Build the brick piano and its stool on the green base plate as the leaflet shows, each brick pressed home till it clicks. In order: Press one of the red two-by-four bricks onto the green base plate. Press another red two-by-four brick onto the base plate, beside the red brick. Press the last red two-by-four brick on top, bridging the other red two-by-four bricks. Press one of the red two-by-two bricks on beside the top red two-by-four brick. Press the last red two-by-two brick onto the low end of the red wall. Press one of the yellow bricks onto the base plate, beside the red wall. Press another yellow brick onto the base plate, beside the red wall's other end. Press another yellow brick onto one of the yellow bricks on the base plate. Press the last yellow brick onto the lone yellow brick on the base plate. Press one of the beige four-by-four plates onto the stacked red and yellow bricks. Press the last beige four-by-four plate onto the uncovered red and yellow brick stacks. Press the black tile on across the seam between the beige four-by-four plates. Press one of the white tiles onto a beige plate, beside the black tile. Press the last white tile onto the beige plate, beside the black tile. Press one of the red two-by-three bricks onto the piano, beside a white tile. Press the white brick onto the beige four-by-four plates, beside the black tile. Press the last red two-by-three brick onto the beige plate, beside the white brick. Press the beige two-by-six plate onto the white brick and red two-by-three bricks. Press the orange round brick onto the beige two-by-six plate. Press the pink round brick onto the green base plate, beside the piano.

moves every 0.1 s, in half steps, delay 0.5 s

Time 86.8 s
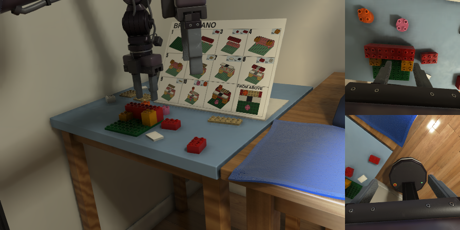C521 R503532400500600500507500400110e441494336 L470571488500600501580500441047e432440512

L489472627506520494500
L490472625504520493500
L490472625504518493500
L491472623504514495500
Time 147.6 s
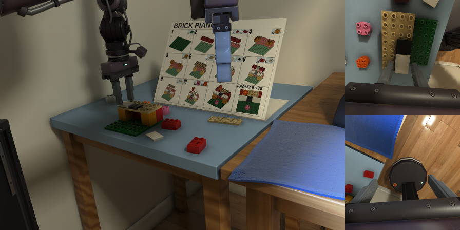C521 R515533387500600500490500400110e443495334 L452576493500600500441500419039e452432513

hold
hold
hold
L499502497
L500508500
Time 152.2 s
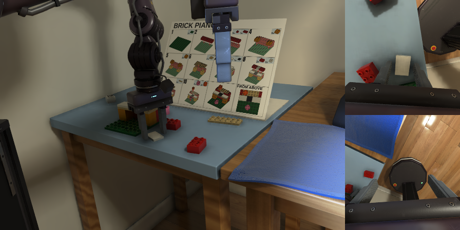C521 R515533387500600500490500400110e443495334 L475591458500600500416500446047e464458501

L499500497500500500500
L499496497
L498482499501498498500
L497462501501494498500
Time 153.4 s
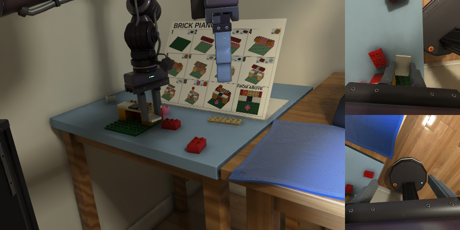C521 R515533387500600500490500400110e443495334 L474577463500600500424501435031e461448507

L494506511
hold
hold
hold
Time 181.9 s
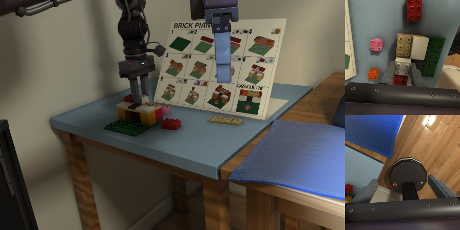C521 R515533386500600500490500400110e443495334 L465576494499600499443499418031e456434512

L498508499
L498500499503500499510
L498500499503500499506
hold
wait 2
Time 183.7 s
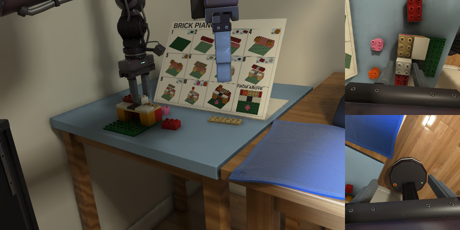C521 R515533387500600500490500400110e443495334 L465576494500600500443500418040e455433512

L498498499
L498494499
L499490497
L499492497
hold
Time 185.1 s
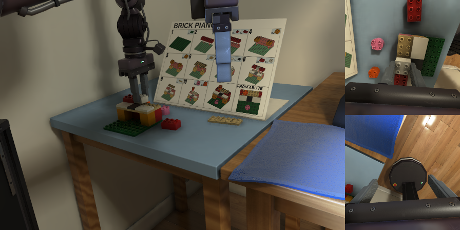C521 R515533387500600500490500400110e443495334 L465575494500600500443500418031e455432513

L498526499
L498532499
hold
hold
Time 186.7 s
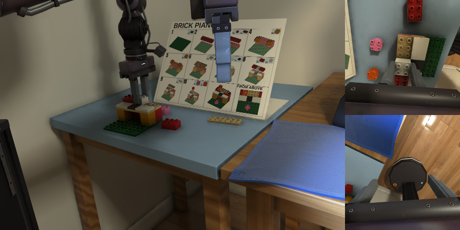C521 R515533387500600500490500400110e443495334 L465577494499600499443498418031e456434512

hold
hold
hold
L498500499500500500503
hold
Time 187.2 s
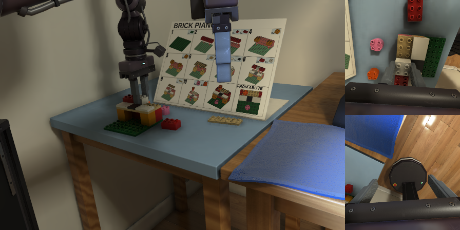C521 R515533387500600500490500400110e443495334 L465576494499600499443499418031e455433512

L499496497
L499494497503500499500
L498494499503500497460
hold
hold
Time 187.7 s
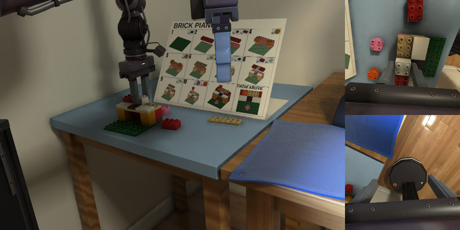C521 R515533387500600500490500400110e443495334 L465577494499600499443499418037e455433512

hold
hold
hold
L499496497
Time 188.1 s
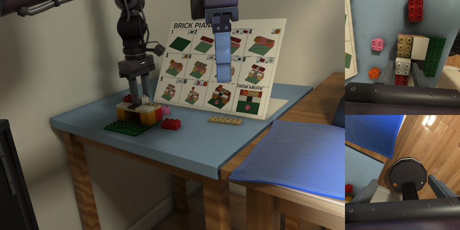C521 R515533387500600500490500400110e443495334 L465576494500600500443500418040e455433512

L499490497
L499490497
L498494499
hold
hold
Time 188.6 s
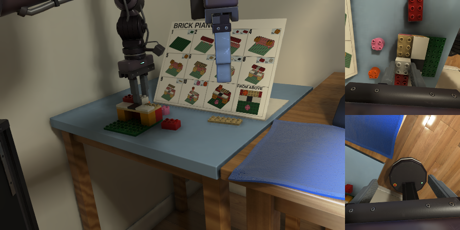C521 R515533387500600500490500400110e443495334 L464576494501600500443500418031e455433512

L497500497
L495502496
L494504498
L496504499
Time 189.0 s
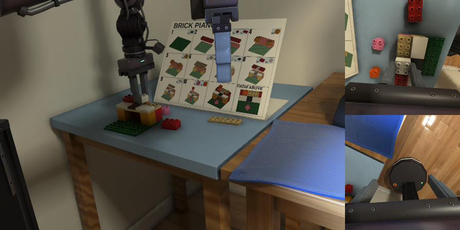C521 R515533387500600500490500400110e443495334 L465574494501600500443501418031e455432513

L498504499
L499506497
L499514497
L499522497
L499530497
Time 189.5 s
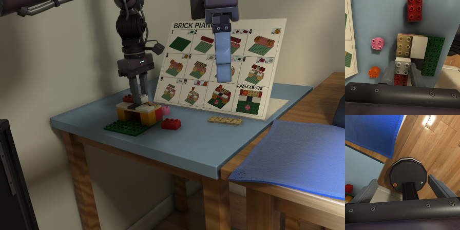C521 R515533387500600500490500400110e443495334 L464575494501600500443501418031e455432513

L499534497
L499532497
L498528499503500499500
L498522499
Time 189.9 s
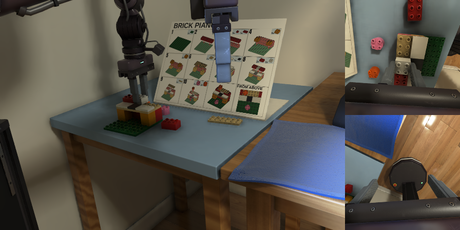C521 R515533387500600500490500400110e443495334 L464575494500600500443500418031e455433513

L499516497
L499514497
hold
hold
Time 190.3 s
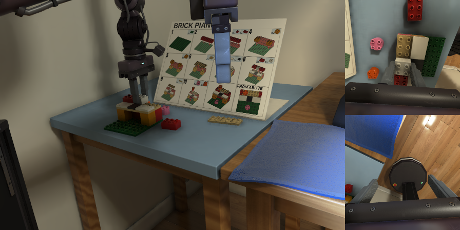C521 R515533386500600500490500400110e443495334 L464576494500600499443499418031e455433512

L499508497
L499502497503500499510
L499500497503500499506
hold
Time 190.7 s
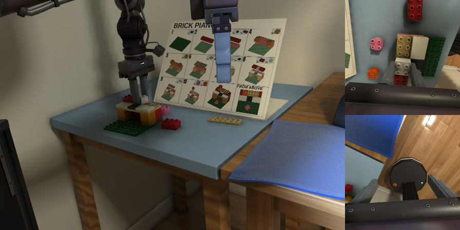C521 R515533387500600500490500400110e443495334 L464576494500600500443499418031e455433512

L497500497500500500500
hold
hold
L498500499500500500503
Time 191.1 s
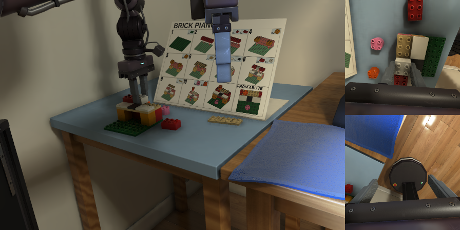C521 R515533387500600500490500400110e443495334 L464576494500600500443500418031e455433512

hold
hold
L499496497
L499494497500500500463
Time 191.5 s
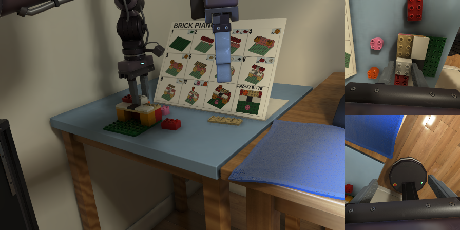C521 R515533387500600500490500400110e443495334 L464576494500600500443500418037e455433512

hold
hold
hold
hold
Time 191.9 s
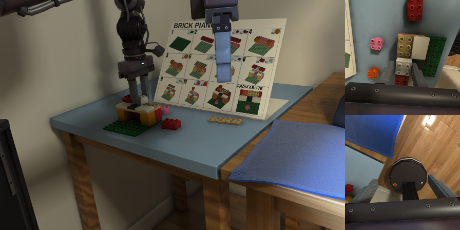C521 R515533387500600500490500400110e443495334 L464576494500600500443500418037e455433512

hold
L499498497
L499494497
L498490499
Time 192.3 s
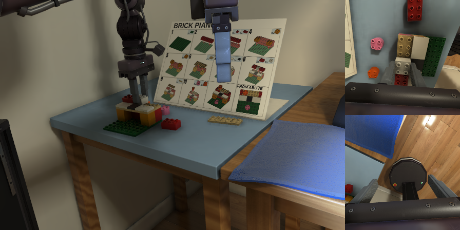C521 R515533387500600500490500400110e443495334 L464576494500600500443500417031e455433513

L498492499
hold
hold
hold
L497500497
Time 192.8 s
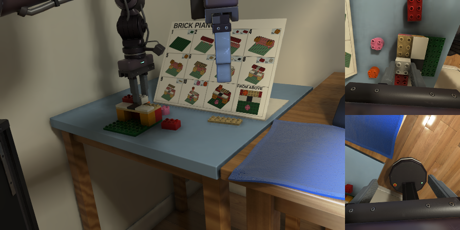C521 R515533387500600500490500400110e443495334 L464575494500600500443500417031e455433513

L495502496
L494504498
L496504499
L498504499
L498508499
L498514499502498501500
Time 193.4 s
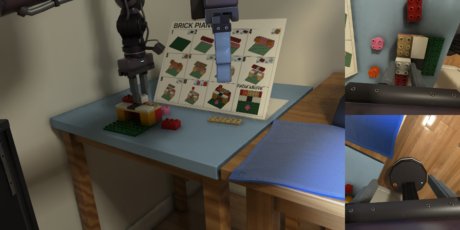C521 R515533387500600500490500400110e443495334 L464575494500600500443500418031e455432513

L498522499
L498530499
L498534499
L498532499
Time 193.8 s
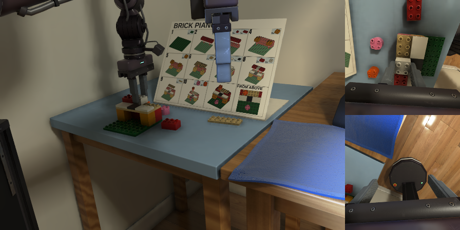C521 R515533387500600500490500400110e443495334 L464575494500600500443500418031e455433513

hold
L498522499
L498516499
hold
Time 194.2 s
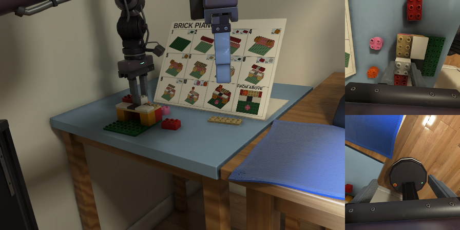C521 R514533386500600500490500400110e443495334 L464576494499600500444499417031e455433512

hold
hold
L498508499
L498502499503500499510
L498500499501500498506
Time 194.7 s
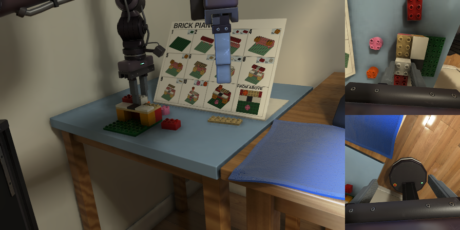C521 R515533387500600500490500400110e443495334 L464576494499600500444499417031e455434512

hold
hold
L497500497502500501503
hold
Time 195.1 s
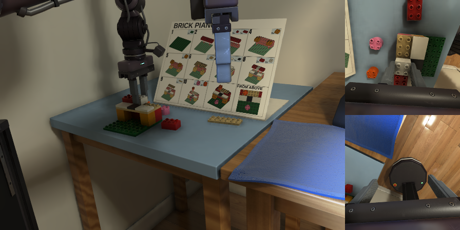C521 R515533387500600500490500400110e443495334 L464576494499600500444499417031e455433512

hold
L501498498
L501494496499500497460
hold
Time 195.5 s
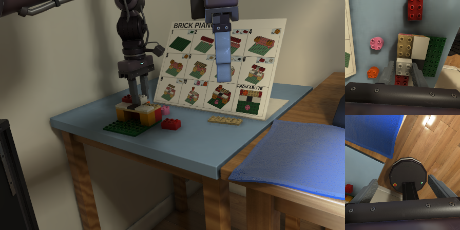C521 R515533387500600500490500400110e443495334 L464576494500600500444500417037e455433512

L496498499
hold
hold
hold
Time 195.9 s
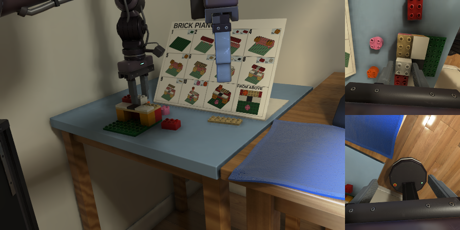C521 R515533387500600500490500400110e443495334 L464576494499600501444500417040e455433512

hold
L498494499
L498490499
hold
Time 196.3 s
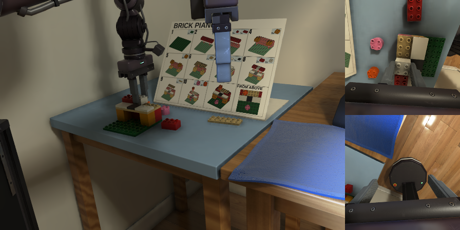C521 R515533387500600500490500400110e443495334 L464576493500600500444500417031e455433513

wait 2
L499500497
L497502497500498500500
L497504497
L496504499
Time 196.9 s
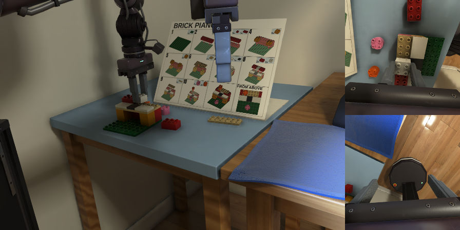C521 R515533387500600500490500400110e443495334 L464574494500600500444500417031e454432513

L496506499
L498508499
L498514499
L499522497
L498528499
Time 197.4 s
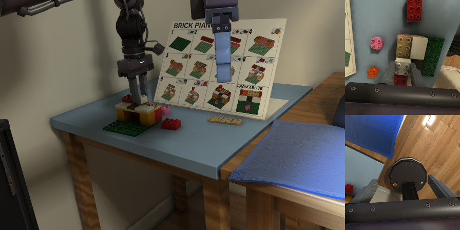C521 R515533387500600500490500400110e443495334 L464575493500600500445500417031e455432513

L498534499
hold
hold
L498524499
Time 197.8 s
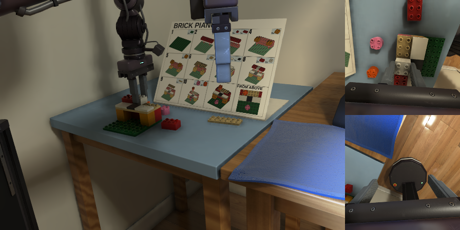C521 R514533386500600500490500400110e443495334 L464576493500600500445500417031e455433512

L498516499
hold
hold
hold
L498508499
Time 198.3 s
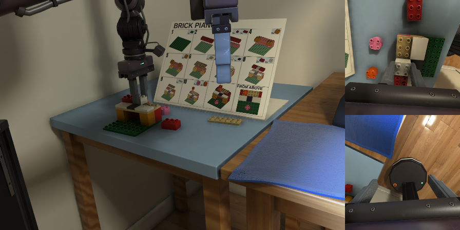C521 R515533386500600500490500400110e443495334 L464576493499600499445498417031e455434512

L498500499503500499510
L498500499503500499506
hold
hold
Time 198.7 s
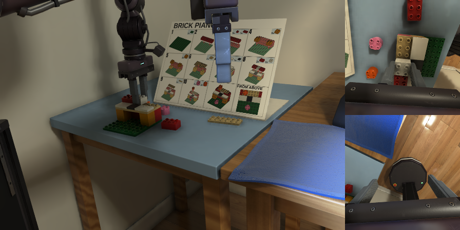C521 R515533387500600500490500400110e443495334 L464576493499600499445499417031e455433512

L496500494
L497500497500500500503
hold
L498496499
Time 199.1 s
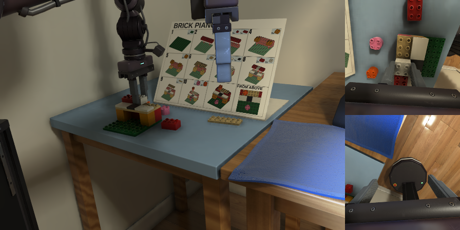C521 R515533387500600500490500400110e443495334 L464576494500600499444499417031e455433512

L498494499500500500463
hold
hold
hold
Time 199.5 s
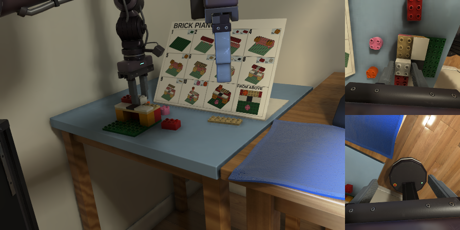C521 R515533387500600500490500400110e443495334 L464576493500600500445500417037e455433512

hold
hold
L499498497
L499494497
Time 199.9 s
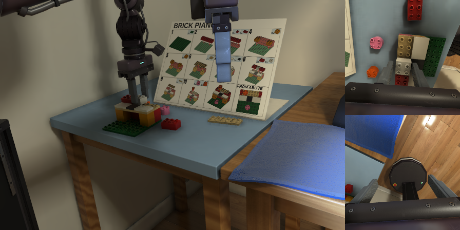C521 R515533387500600500490500400110e443495334 L464576494500600500445500417036e455433513

L499490497
L498492499
hold
hold
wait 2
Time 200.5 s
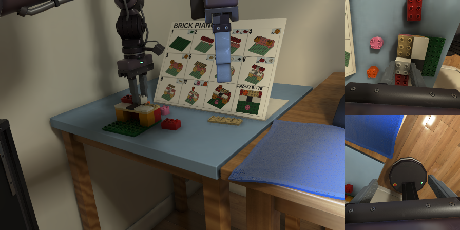C521 R515533387500600500490500400110e443495334 L464575493500600500445500417031e455432513

L494496492
L490494484
L484496473
L480498466
L482500473
L487504481
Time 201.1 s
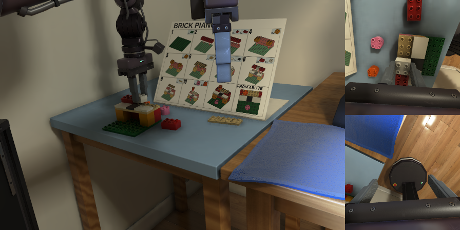C521 R515533387500600500490500400110e443495334 L464574493500600500445500417031e454432513

hold
L499504497501500498511
hold
hold
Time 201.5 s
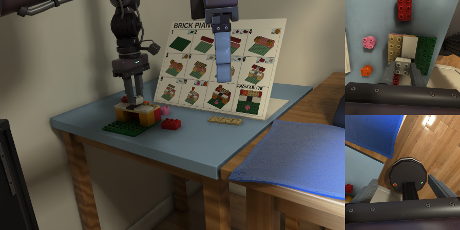C521 R515533387500600500490500400110e443495334 L461574488499600500444500417031e454432513

hold
hold
hold
hold
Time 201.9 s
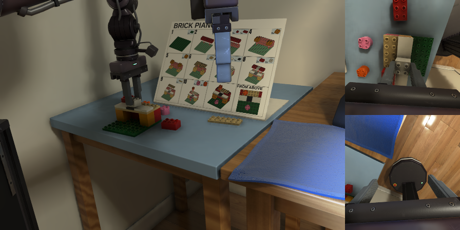C521 R515533387500600500490500400110e443495334 L460575486500600500444500417031e455433512

L497500497
L495500496500500500460
L497500497502500501460
L497500497500500500460
L499498497500500500500
hold
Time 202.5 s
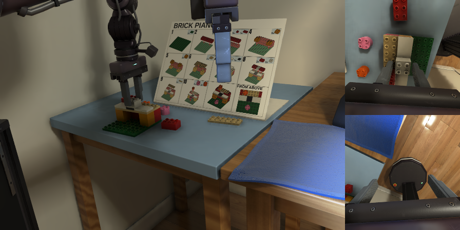C521 R515533387500600500490500400110e443495334 L460575486500600500444500417042e455434512

L498498499500500500469
hold
L498496499
L502492501
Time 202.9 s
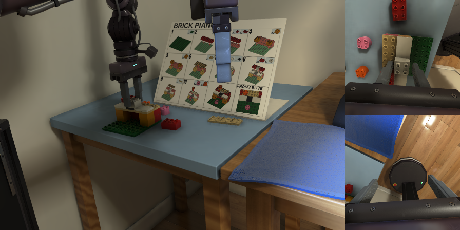C521 R515533387500600500490500400110e443495334 L459575486500600500444500417038e455434512

L508492509
L513494519
L516496527
L516498527
L510498520
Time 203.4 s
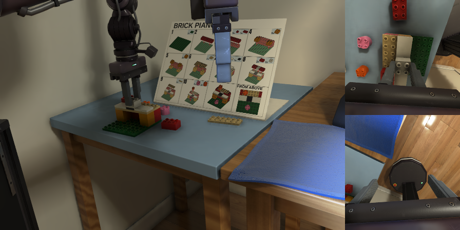C521 R515533387500600500490500400110e443495334 L459575486500600500444500417030e455433513

L503498511
hold
hold
hold
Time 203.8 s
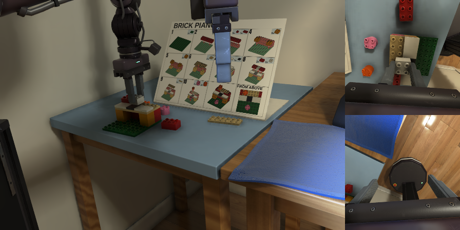C521 R515533387500600500490500400110e443495334 L462574490500600500444500417030e454432513

hold
L498500499
hold
hold
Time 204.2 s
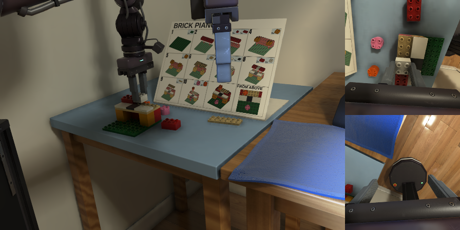C521 R515533387500600500490500400110e443495334 L464574493500600500444500417030e454431513

hold
L496500499
L494504500
L494504500
L496504499500502500500
L496506499
L496508499
L498512499
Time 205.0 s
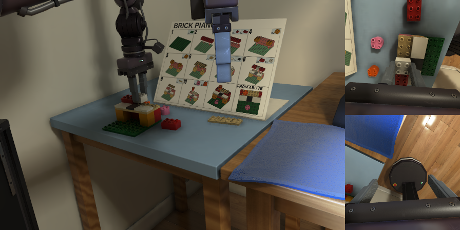C521 R515533387500600500490500400110e443495334 L464574493500600500444500417030e454431513

L499516497
L499520497
L499522497
hold
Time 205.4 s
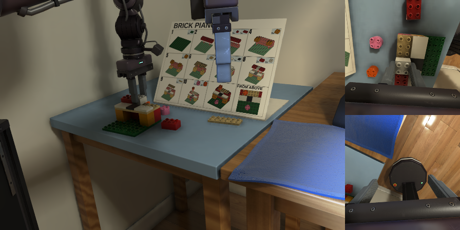C521 R515533387500600500490500400110e443495334 L463576494500600500444500417030e455433513

L499522497500500500500
L499516497
L499510497
L499508497
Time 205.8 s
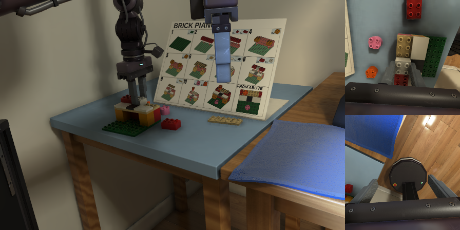C521 R515533386500600500490500400110e443495334 L463577494500600500444500417030e455434512

hold
hold
hold
L499502497
